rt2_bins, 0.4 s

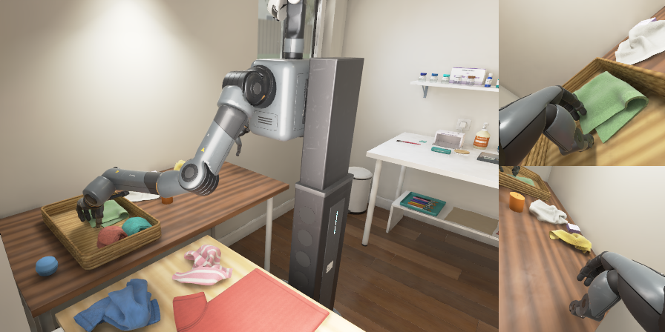R 514 -183 861, 0 1 -100, 85 53 0, 39, tips 17 19 124, 26 75 125, 6 75 125, -15 75 121. L 515 535 774, 19 -1 -98, -98 4 -19, 37, tips 17 -20 123, 26 -74 125, 6 -74 124, -15 -74 121. Base. Camera -560 910 1378, 61 -70 -36, -75 -66 2

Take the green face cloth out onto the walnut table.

0 128 128 128 128 128 128 151 128 128 128 128 128 128 128 128 128 128 128 128 128 128 124 128 128 128 156 128 128 128 128 128 128 128 128 128 128 128 128 128 128 128
